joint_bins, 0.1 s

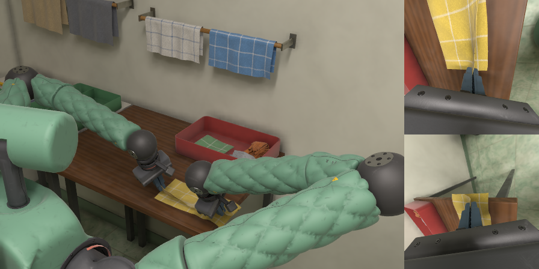R joints 126 45 -126 141 -115 67 10, 594 -152 39, 51 0 -86, -86 -1 -51, 2. L joints 104 41 -101 135 -107 83 167, 594 75 36, 38 0 -92, -88 32 -36, 2. Torso joints 456. Camera -357 -710 903, 73 48 -48, 56 -83 2

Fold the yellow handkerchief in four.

127 128 128 129 127 128 129 7 128 128 127 129 127 128 129 7 128
